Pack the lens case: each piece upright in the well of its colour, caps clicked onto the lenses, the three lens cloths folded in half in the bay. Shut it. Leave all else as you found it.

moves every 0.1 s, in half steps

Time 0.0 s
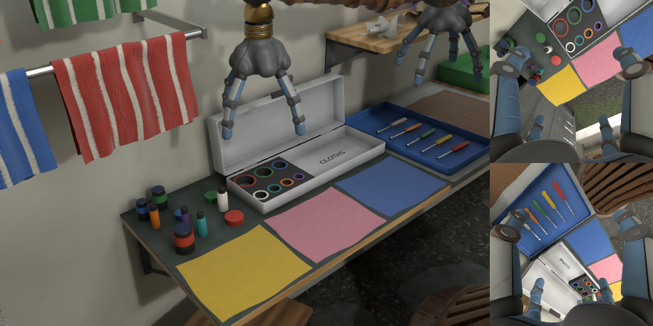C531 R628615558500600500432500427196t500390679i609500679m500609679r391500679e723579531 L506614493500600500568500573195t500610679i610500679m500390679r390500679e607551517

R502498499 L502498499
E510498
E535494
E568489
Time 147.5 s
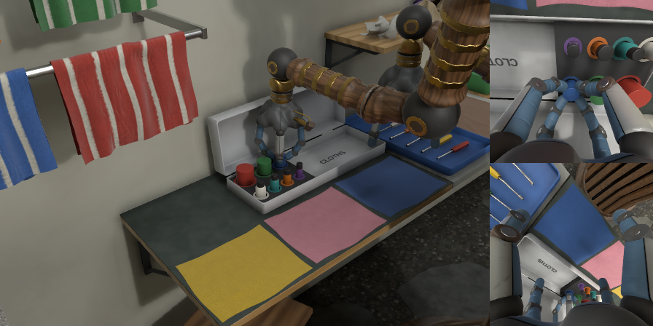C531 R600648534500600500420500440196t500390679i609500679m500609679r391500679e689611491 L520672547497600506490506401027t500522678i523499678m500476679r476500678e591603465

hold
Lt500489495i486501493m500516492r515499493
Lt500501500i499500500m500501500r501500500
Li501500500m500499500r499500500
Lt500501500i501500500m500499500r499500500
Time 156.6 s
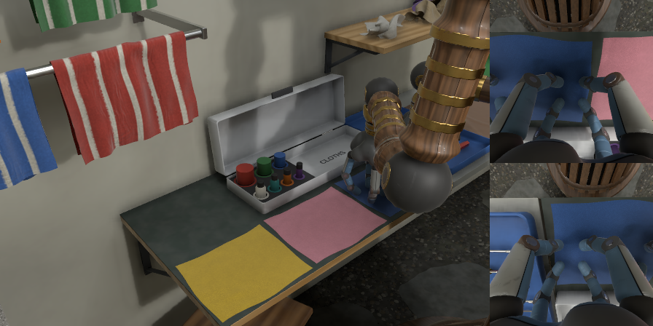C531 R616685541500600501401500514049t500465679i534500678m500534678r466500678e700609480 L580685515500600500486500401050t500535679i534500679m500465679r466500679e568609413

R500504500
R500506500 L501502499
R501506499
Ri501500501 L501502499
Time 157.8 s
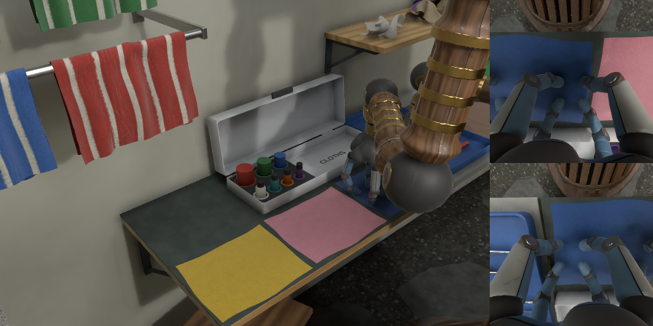C531 R616686542500600501401500514049t500465679i534500678m500534679r466500679e700609480 L580685516500600499486499401049t500535679i534500679m500466679r465500679e568609413

Rm500496500r504500500
Rt500505500i495500500m500495500r505500500 L501504499t500499500i495500500m500505500r505500500
R503506500t500505500i500501499m500494499r507501499 L501504499t500501499i495500500m500506500r505500500
Rt500505500m500494500 L500502500i495500500m500506500r505500500
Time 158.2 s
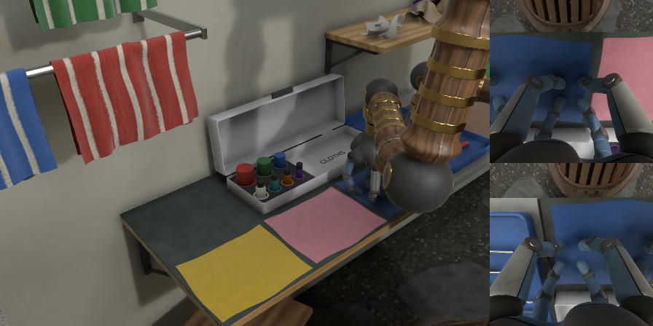C531 R616685541500600500401500514040t500470679i532499679m500530679r469500679e700609480 L580685515500600499486499401043t500532679i530500679m500470679r469500679e569609413

R503504500t500505500m500495500r506500500 Li495500500r505500500
Rt500505500m500495500r501500500 Li495500500m500507499r505500500
R502504496t500505500m500494500 L500504494i495500500m499501499r505500500
Rt500506500m500495500 Li494500500r506500500
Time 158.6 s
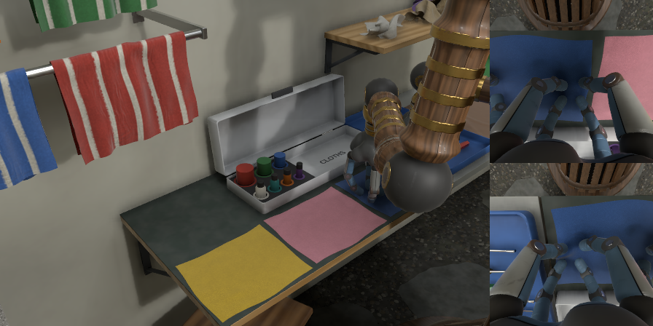C531 R616686542500600501401500514026t500477679i534500679m500523679r472500679e700609480 L580685516500600500486500401039t500533679i523500679m500475679r475500679e568609413

Rt500506500m500494500 L502506496i494500500r501500500
R502506496t500506500m500494500 Li494500499
R500506497t500507499i501500500m500494499 L506504497i494500499
Rt500507499m500493499 L503504497i494500499
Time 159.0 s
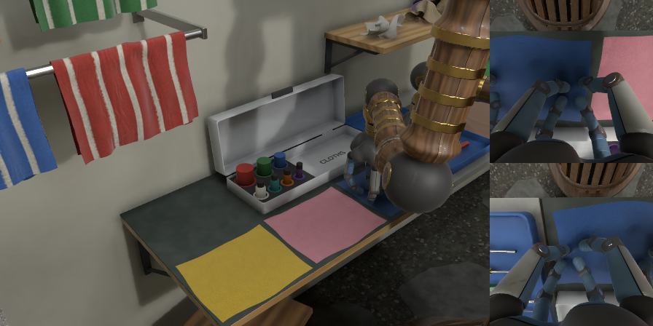C531 R616685542501600501401501514015t500482680i534500679m500517680r472500679e700609480 L580685516500600500486500401040t500533679i517500679m500474679r475499679e568609413

R499504499t500508498m500494499 Li495500500
Rt500507499m500495500 Li495500500
R500504497t500506500m500495500 Li495500500
Rt500505500m500495500 Li495500500
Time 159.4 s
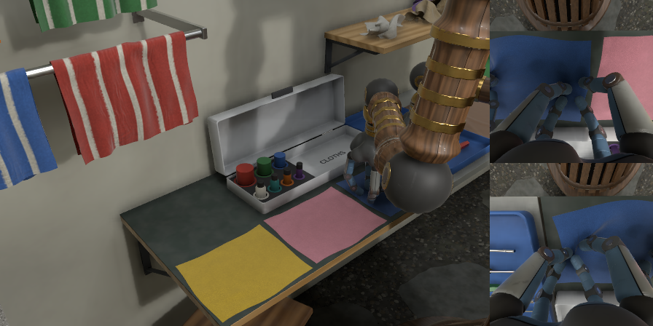C531 R615686542500600501401500514002t500490679i534500679m500511679r472499679e700609480 L580685516500600500486500401040t500533679i512500679m500474679r475499679e568609413

Rt500505500m500498500 Li495500500
Rt500507500m500500499 Li493500502
Rt500508498i494500498m500492496r507500497 Li493500501
R503508497t500513491i482500493m500479488r519500491 Lt500497499i492500497m500505498r506501497
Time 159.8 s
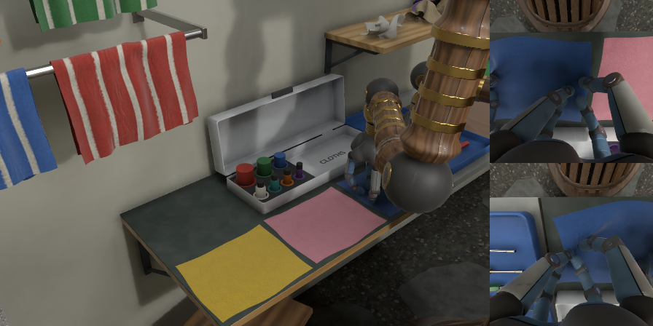C531 R616685542500600501401500514000t500495681i534500678m500512680r473500679e700609480 L580685515500600500486500401040t500533679i503500681m500474679r475500679e568609413

Rt500519485i473500487m500468479r528500485 Lt500489495i486500487m500516492r517500491
R503506497t500522484i476500487m500466477r525500486 Lt500482491i477500479m500525486r526500485
Ri486500492 Lt500483491i480500480m500524486r524500485
R506504497i493500496 Lt500507505i506499506m500491506r495500504
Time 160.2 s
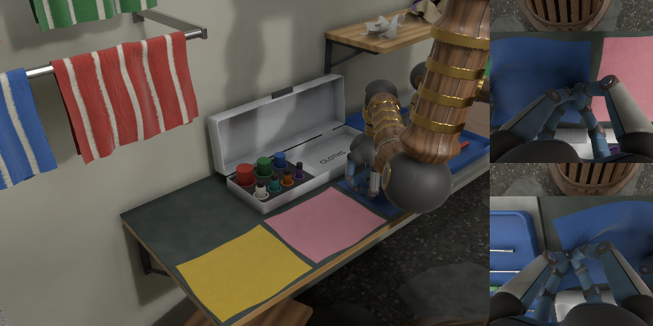C531 R615685542500600501401500514000t500495679i513500669m500509680r484500674e700609480 L580686515501600499486500401013t500520672i497502674m500487672r484501675e568609413

Rm500467477 Lt500508507i504497506m500492507r498499504
Li507497505m500494506
R504506499i492500496 Lt500499502i503498502m500501502r503500501
Rm500467477 Lt500496501m500504501r505500500
